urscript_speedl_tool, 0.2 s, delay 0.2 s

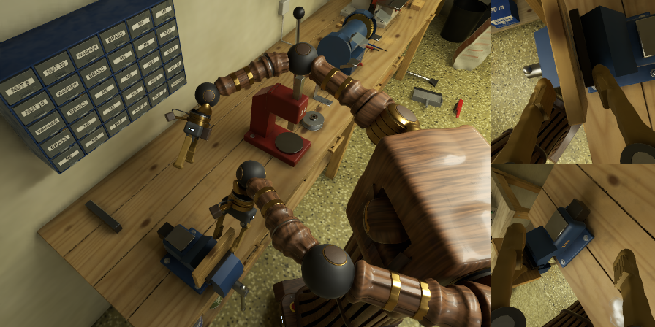R -180 732 594, -35 71 -61, 9 67 73, 100. L -46 797 372, -31 85 -43, -81 1 59, 45. Camera 977, 1 78 63, 100 -1 0

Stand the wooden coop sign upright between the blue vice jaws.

speedl(in_tool([0.000, 0.000, 0.000, 0.00, 0.00, 0.00]), a=5) # right
rq_move(0) # right
speedl(in_tool([0.061, -0.002, -0.096, 0.00, 0.00, 0.00]), a=5) # left
rq_move(52) # left
